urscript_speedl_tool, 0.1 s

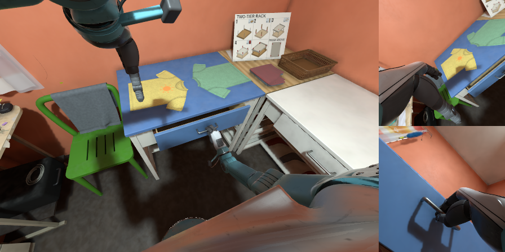R 103 624 465, -35 34 87, -13 -94 31, 0, tips 15 44 123, 21 50 124, 5 46 123. L -125 186 279, 0 100 0, 37 0 -93, 96, tips 15 12 123, 21 -106 124, 4 -106 125. Base. Head -22 52. Camera 1320, 0 79 62, 100 0 0

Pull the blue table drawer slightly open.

speedl(in_tool([-0.001, -0.038, -0.107, 0.00, 0.00, 0.00]), a=5) # right
rq_move(254) # right
set_thumb([0.000, 0.000, 0.000]) # right
set_index([0.000, 0.000, 0.000]) # right
set_middle([0.000, 0.000, 0.000]) # right
speedl(in_tool([0.000, 0.000, 0.000, 0.00, 0.00, 0.00]), a=5) # left
rq_move(0) # left
set_thumb([0.000, 0.000, 0.000]) # left
set_index([0.000, 0.000, 0.000]) # left
set_middle([0.000, 0.000, 0.000]) # left
set_base([0.000, 0.000, 0.00])
set_head([0.00, 0.00])
